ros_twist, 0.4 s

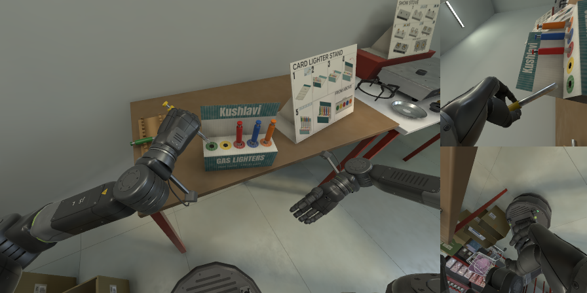R 276 -315 -22, -29 95 8, 4 10 -99, 29, tips 15 25 125, 21 69 126, 4 69 125, -13 69 121, -27 72 109. L 505 -8 192, 93 1 -37, -25 76 -60, 6, tips 15 -31 124, 16 -60 125, 7 -45 63, -10 -43 56, -22 -42 51. Base. Camera 137 -20 490, 64 -16 -75, -21 -98 3

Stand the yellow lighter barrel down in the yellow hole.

right_twist: {linear: {x: 0.000, y: 0.000, z: 0.000}, angular: {x: 0.00, y: 0.00, z: 0.00}}
right_gripper: {position: 0.030}
right_thumb: {thumb_x: 0.000, thumb_y: 0.000, thumb_z: 0.000}
right_index: {index_x: 0.000, index_y: 0.000, index_z: 0.000}
right_middle: {middle_x: 0.000, middle_y: 0.000, middle_z: 0.000}
right_ring: {ring_x: 0.000, ring_y: 0.000, ring_z: 0.000}
right_little: {little_x: 0.000, little_y: 0.000, little_z: 0.000}
left_twist: {linear: {x: -0.035, y: -0.167, z: 0.013}, angular: {x: 0.47, y: -0.59, z: -0.38}}
left_gripper: {position: 0.000}
left_thumb: {thumb_x: 0.000, thumb_y: 0.000, thumb_z: 0.000}
left_index: {index_x: 0.000, index_y: 0.000, index_z: 0.000}
left_middle: {middle_x: 0.000, middle_y: 0.000, middle_z: 0.000}
left_ring: {ring_x: 0.000, ring_y: 0.000, ring_z: 0.000}
left_little: {little_x: 0.000, little_y: 0.000, little_z: 0.000}
cmd_vel: {linear: {x: 0.000, y: 0.000}, angular: {z: 0.000}}
